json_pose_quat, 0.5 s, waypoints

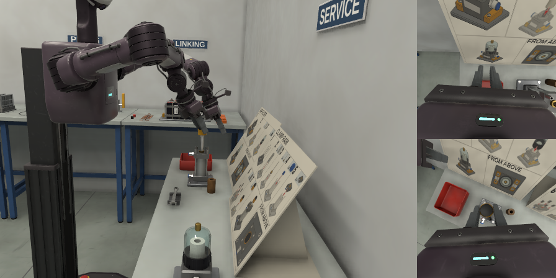R 472 -1 212, 44 25 -86, 49 -87 0, 30. L 563 202 164, 45 -2 -89, -5 -100 0, 15. Base. Camera 485 -1217 462, 1 97 -23, 100 0 4
{"right": {"position": [0.472, -0.001, 0.212], "rotation": [0.070, -0.933, -0.244, -0.257], "gripper": 0.030}, "left": {"position": [0.563, 0.202, 0.164], "rotation": [0.005, 0.972, -0.026, 0.232], "gripper": 0.015}, "base": [0.000, 0.000, 0.000]}

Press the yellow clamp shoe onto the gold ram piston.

{"right": {"position": [0.471, -0.001, 0.178], "rotation": [0.069, -0.932, -0.244, -0.259], "gripper": 0.000}, "left": {"position": [0.562, 0.202, 0.164]}}
